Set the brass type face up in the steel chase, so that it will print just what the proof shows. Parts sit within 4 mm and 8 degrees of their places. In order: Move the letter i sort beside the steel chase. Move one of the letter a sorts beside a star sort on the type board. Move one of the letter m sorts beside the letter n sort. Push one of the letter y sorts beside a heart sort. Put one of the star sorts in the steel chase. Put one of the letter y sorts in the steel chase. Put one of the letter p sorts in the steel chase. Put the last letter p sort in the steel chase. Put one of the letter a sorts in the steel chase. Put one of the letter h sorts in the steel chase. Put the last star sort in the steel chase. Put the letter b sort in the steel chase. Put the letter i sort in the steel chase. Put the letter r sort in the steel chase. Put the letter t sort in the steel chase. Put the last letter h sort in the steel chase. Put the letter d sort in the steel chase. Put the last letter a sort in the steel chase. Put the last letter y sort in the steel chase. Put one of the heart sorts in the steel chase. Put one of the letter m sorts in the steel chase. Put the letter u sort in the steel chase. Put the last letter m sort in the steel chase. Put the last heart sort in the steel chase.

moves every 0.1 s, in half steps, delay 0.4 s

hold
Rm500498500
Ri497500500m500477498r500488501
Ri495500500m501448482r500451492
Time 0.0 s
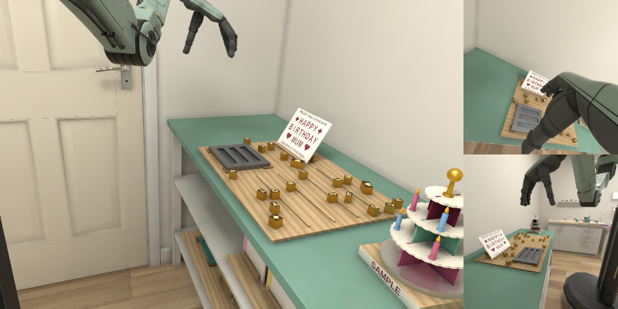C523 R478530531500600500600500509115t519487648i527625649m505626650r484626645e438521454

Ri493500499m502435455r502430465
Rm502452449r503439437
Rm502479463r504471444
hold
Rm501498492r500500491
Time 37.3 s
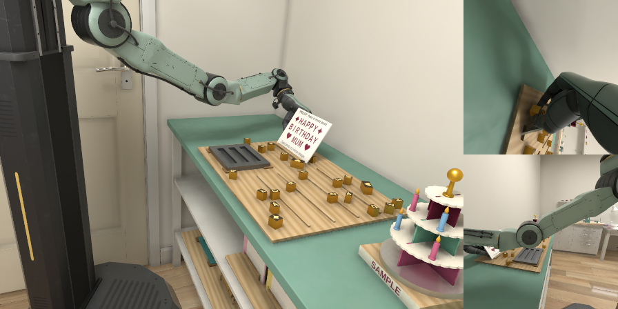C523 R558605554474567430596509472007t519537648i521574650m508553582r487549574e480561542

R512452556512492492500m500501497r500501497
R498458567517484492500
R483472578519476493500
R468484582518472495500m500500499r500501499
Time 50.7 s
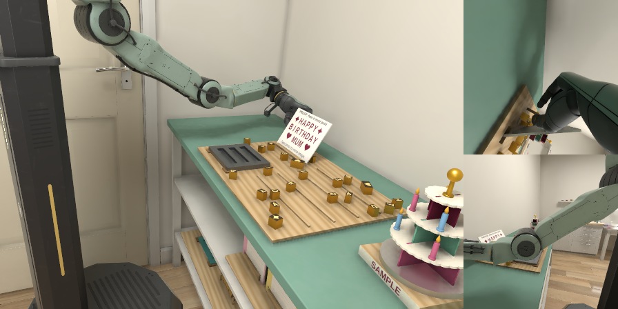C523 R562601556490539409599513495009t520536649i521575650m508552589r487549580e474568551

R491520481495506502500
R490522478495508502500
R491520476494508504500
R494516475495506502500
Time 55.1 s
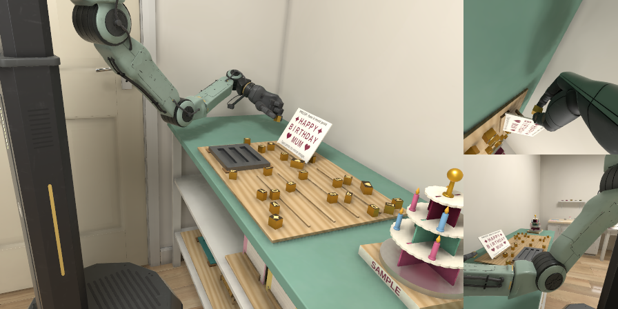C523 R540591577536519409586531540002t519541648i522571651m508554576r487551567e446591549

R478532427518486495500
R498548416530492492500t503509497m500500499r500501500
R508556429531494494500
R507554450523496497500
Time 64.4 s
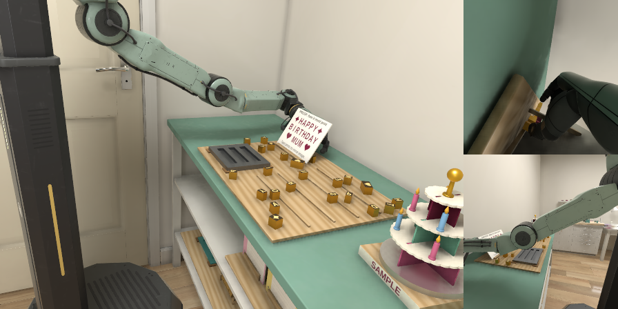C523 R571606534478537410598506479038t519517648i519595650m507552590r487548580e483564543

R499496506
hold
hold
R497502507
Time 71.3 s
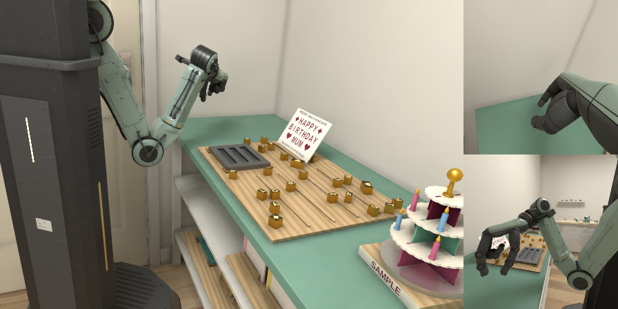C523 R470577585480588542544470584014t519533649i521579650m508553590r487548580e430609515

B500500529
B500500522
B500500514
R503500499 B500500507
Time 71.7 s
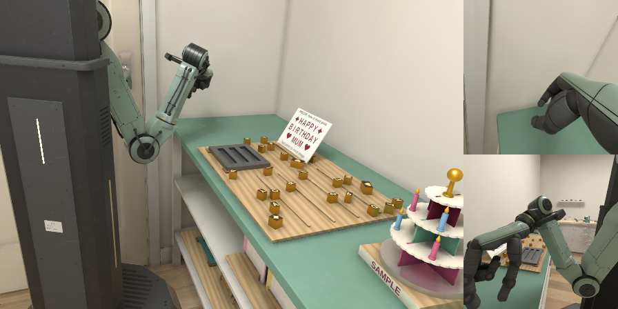C523 R458577593475588539534470589014t519533649i521579650m508553590r487548580e426609518

B498500504
B493500509
B486500519
B479499528
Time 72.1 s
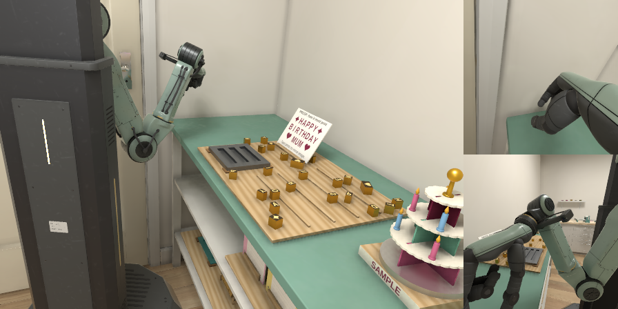C523 R451577597473588538528470591014t519533649i521579650m508553590r487548580e423609521

B472499536
R498498499 B467499542
B463498548
B459498555
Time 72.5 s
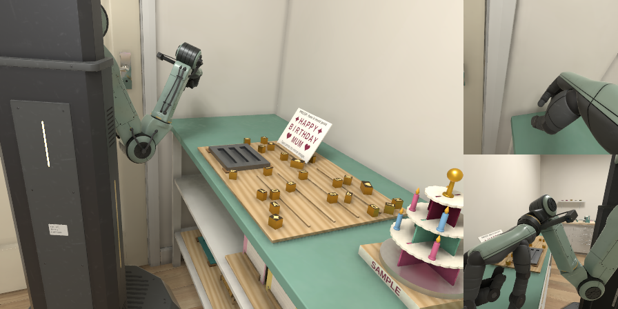C523 R445577594471588536523470592014t519533649i521579650m508553590r487548580e421609517

R498500499 B455498558
B453497561
B452497564
B451497563
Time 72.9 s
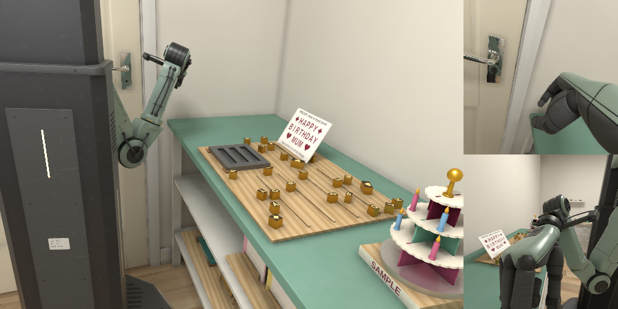C523 R428577584466588532509470595014t519533649i521579650m508553590r487548580e416609504

B452497562
B454497561
B456497558
B459498553
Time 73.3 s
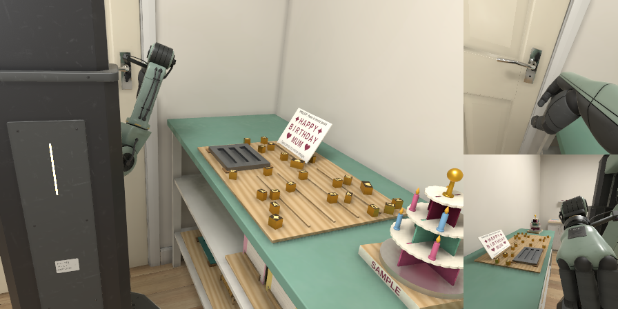C523 R409577567460588524491470595014t519533649i521579650m508553590r487548580e413609487

B463498547
B468498542
B473499534
B479499525
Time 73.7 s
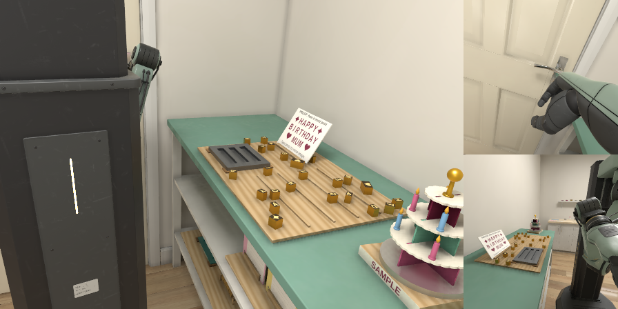C523 R394577549457588517474470592014t519533649i521579650m508553590r487548580e413609470

R501500503 B486499518
B493499510
R501502503
B500499497
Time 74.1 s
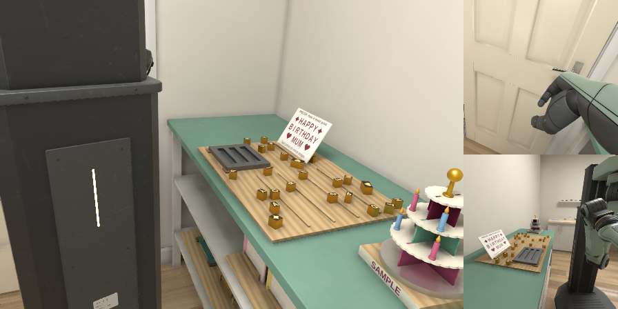C523 R387577536455588512464470588014t519533649i521579650m508553590r487548580e414609460

R500500500 B501499491
B500499485
B500499481
B500499476
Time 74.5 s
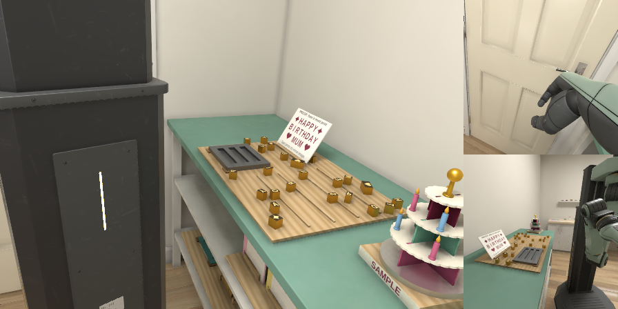C523 R387577535455588511463470588014t519533649i521579650m508553590r487548580e415609459

B500499470
R502500501 B500499465
B500499461
B500499458
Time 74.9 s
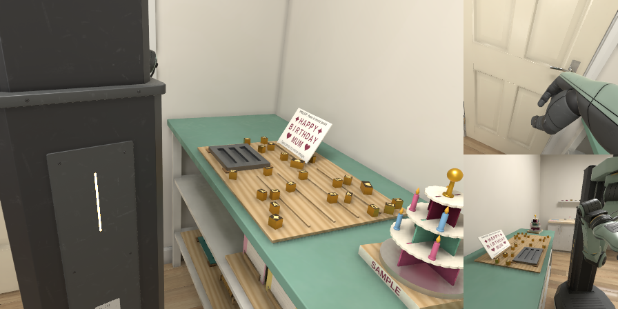C523 R395577536455588514468470590014t519533649i521579650m508553590r487548580e418609459

B500499453
B500499449
B499499446
B499499444
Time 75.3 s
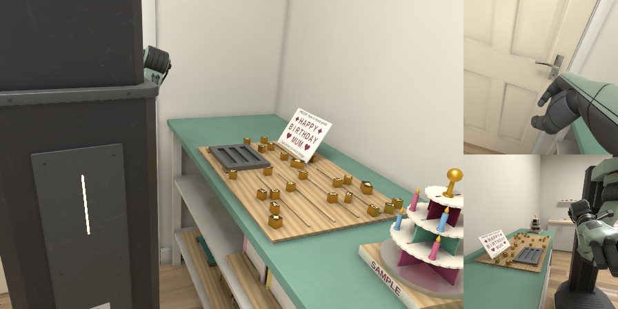C523 R410577538457588519479470593014t519533649i521579650m508553590r487548580e424609459

B500499440
B500499438
B499499436
B499499434
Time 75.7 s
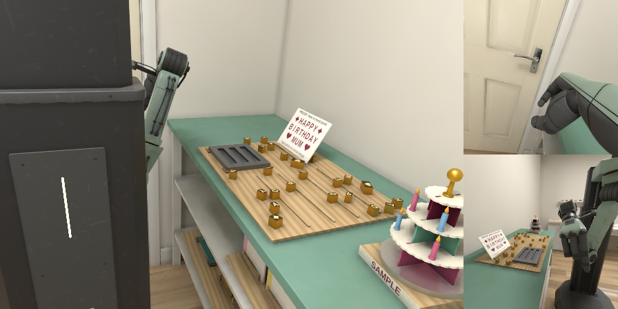C523 R431577538461588526494470595014t519533649i521579650m508553590r487548580e432609457

B499499432
B499499432
R500500500 B499499431
B500499430
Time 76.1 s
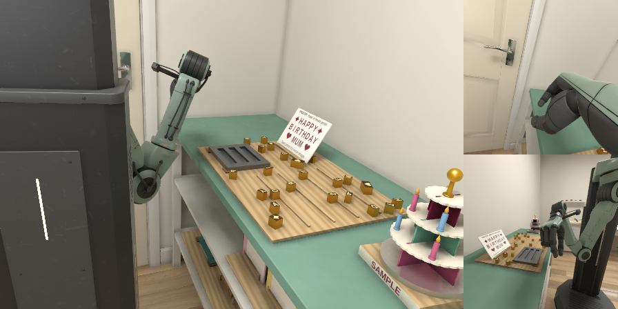C523 R456577533467588533513470594014t519533649i521579650m508553590r487548580e441609453

B499499431
B499499432
B499499432
B499499433
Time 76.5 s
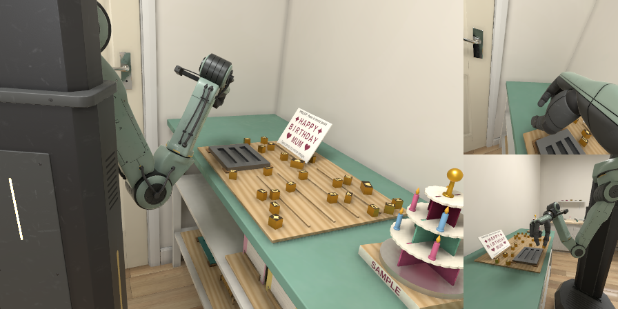C523 R482577522475588539533470589014t519533649i521579650m508553590r487548580e450609448

B499499436
B499499437
B499499440
B499499442
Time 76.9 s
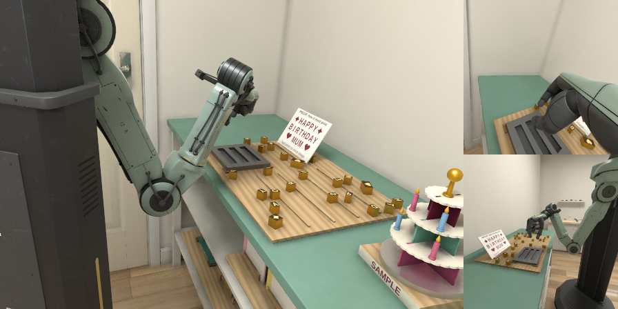C523 R503577506484588544551470580014t519533649i521579650m508553590r487548580e457609440

B499499445
B499499449
B499499453
B499499456
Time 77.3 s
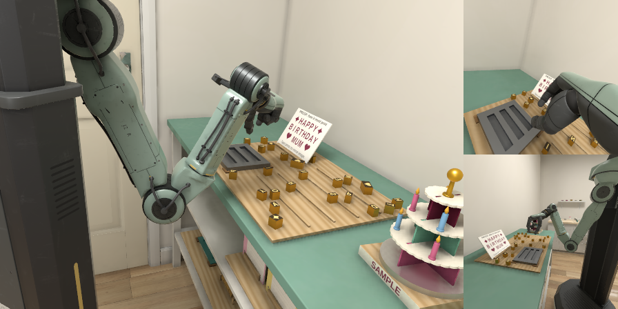C523 R520577488492588546565470569014t519533649i521579650m508553590r487548580e462609432

B499498460
B499498465
B499498470
R499500502 B499498474
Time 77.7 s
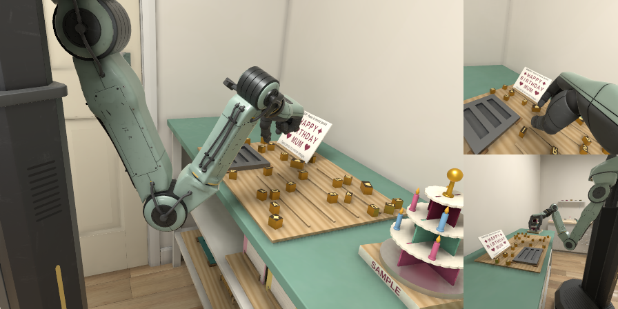C523 R530577472499588547575470559014t519533649i521579650m508553590r487548580e464609425

B499498479
B499498484
R499500502 B498498489
B498498494
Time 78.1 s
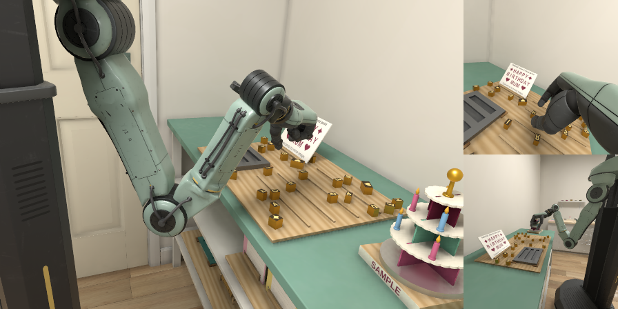C523 R536577461504588547580470551014t519533649i521579650m508553590r487548580e466609421

hold
hold
hold
R512496497503496503500 B500500500
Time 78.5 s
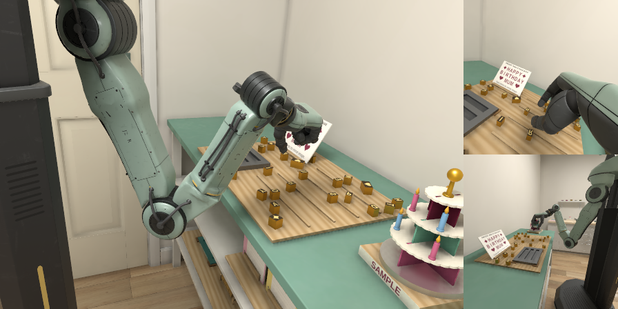C523 R537577457505588546582470548014t519533649i521579650m508553590r487548580e466609419

R526490492508492506500
R546484486515486511500
R560480483519480517500
R565478483520478520500
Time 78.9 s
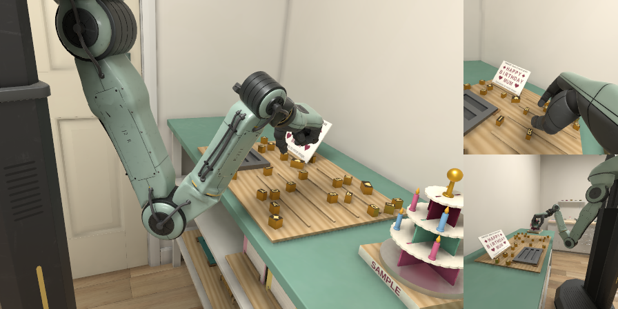C523 R538576456504588547582470549014t519533649i521579650m508553590r487548580e467608419

R565478487519478522500
R565480492519480522500
R560484503515482520500
R556490512513482521500
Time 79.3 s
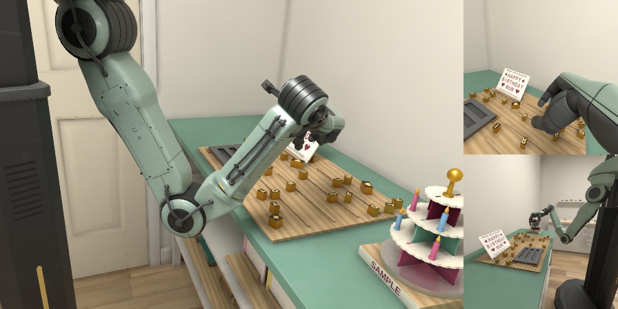C523 R549572454486581557578473557014t519533649i521579650m508553590r487548580e482601413

R554494516511482520500
R551504538504482521500
R547520571495484526500
R535538593487488525500
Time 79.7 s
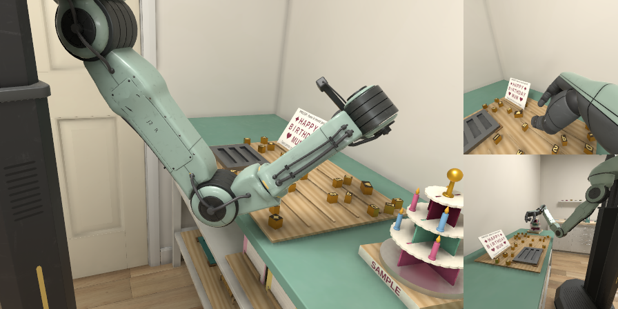C523 R562568454463569563572479566014t519533649i521579650m508553590r487548580e497590411

R518552600481494518500
R509562596476498514500
R511570588472502514500
R513574587468502517500
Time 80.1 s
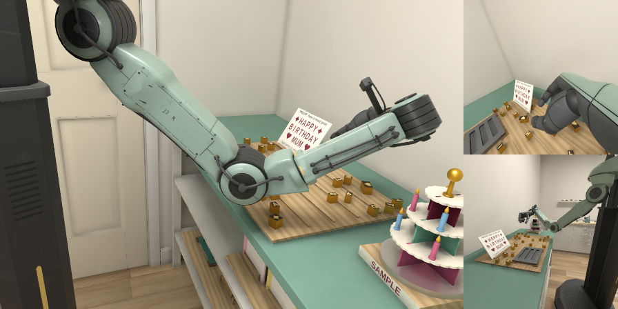C523 R571571467443561555566493575014t519533649i521579650m508553590r487548580e509579418

R512574591468500518500
R503562591467494516500
R489548592467488509500
R483530578474486504500
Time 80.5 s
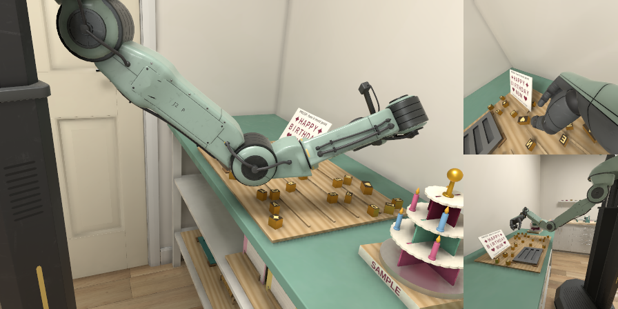C523 R573586487434562542564517575014t519533649i521579650m508553590r487548580e512575431

R482516555482488501500
R488506532489492500500
R494502519495496498500
R496500509498498499500
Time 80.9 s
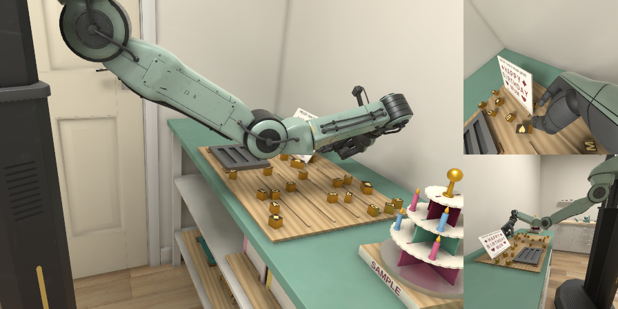C523 R571597505425562522554540574014t519533649i521579650m508553590r487548580e517564446

R498500504
hold
hold
R499500502
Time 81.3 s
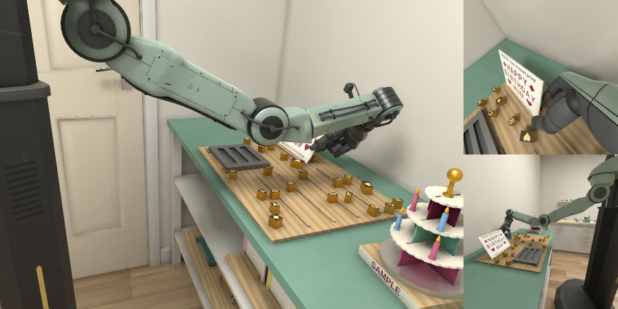C523 R569598510424563515551544574014t520533649i521579650m508553590r487548580e518561451

R497500512499498497500
R493502521
R491504525
R492508523
R493506516
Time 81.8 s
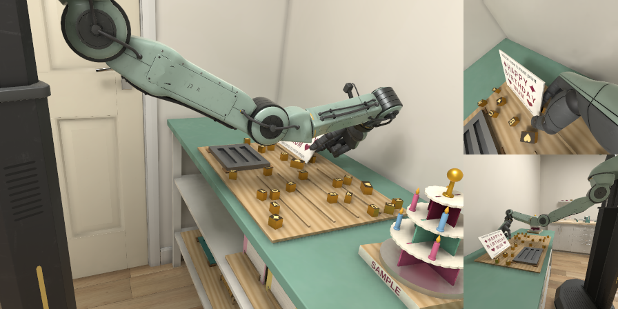C523 R569598511424564514551543574014t519533649i521579650m508553590r487548580e517561452

R493506510
R494510504
R492516499
R491520496
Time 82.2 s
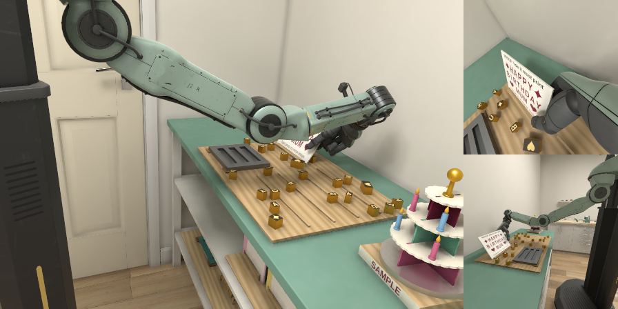C523 R567599516425564514551543574014t520533649i521579650m508553590r487548580e516562454

R491520496
R493514497
R495508498
R499502497
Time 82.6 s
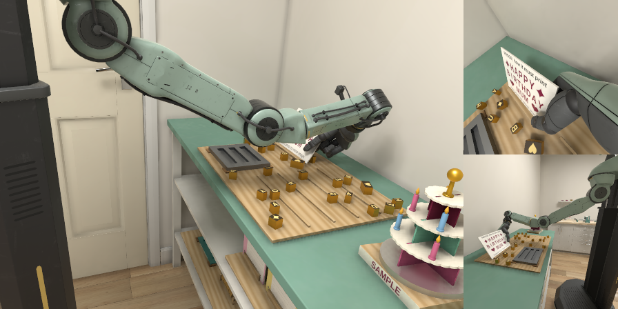C523 R565602516425564514551543574014t520533649i521579650m508553590r487548580e515565454

R502502495
R504500491
R505500489
R506498487
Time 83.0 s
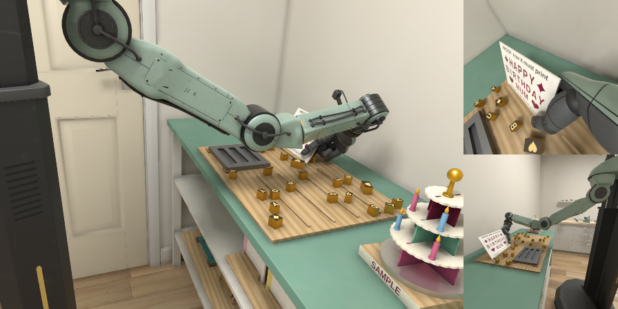C523 R564605515425564514551543574014t519533649i521579650m508553590r487548580e513567453

R507500484
R508500482
R508500482
R508498482
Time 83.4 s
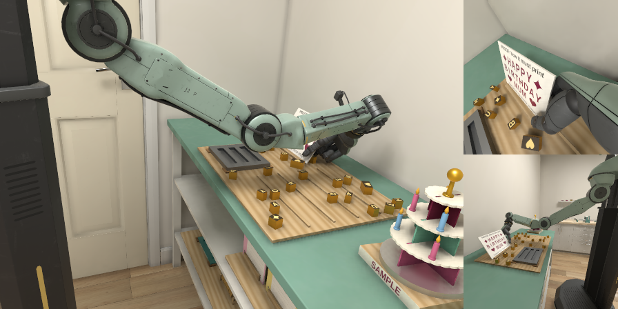C523 R565605514425564514551543574014t520533649i521579650m508553590r487548580e514566453

R508498482
R507500485
R504500491
R502500495
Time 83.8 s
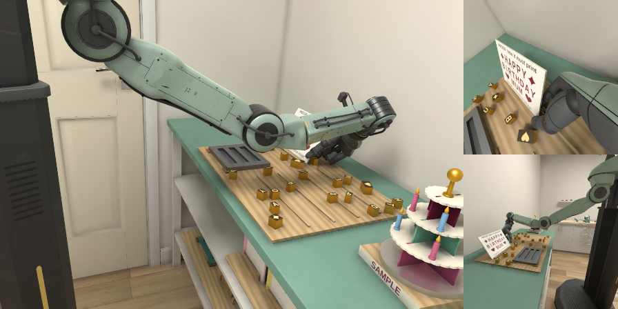C523 R567605509425564514551543574014t519533649i521579650m508553590r487548580e515565450

R501500498
R501500503
R502498505
R506494507
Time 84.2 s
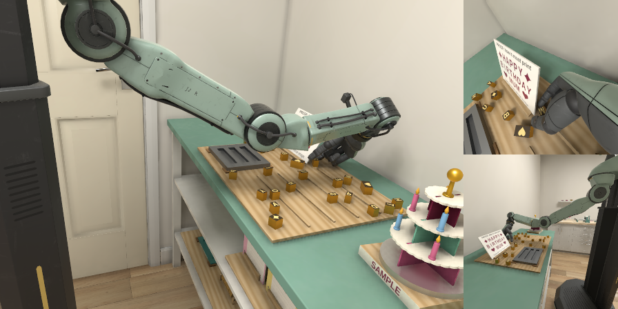C523 R568605507425564514551543574014t520533649i521579650m508553590r487548580e516565449

R507492508
R509492509
R509490509
R510484502
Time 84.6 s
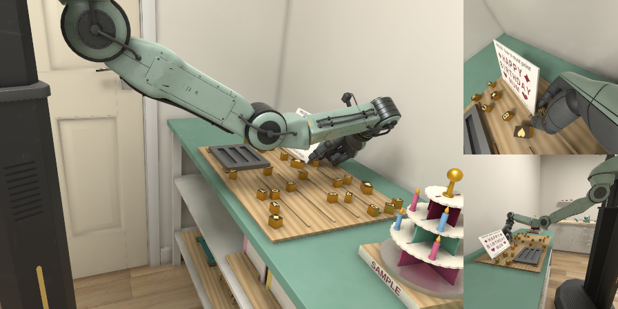C523 R569604508425564514551543574014t520533649i521579650m508553590r487548580e517563450

R512476497500500500500
R513470495
R514470498
R512478499
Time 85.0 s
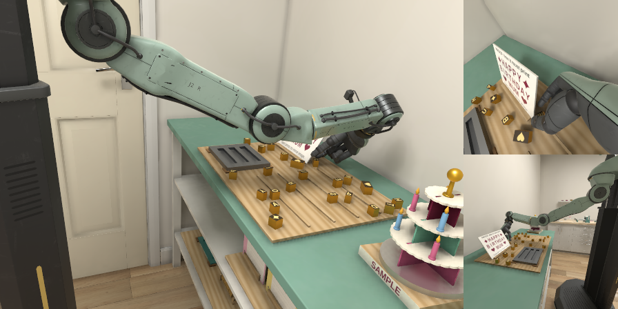C523 R571602509425564514551544574014t520533649i521579650m508553590r487548580e519559451

R507486499
hold
R500498500
hold
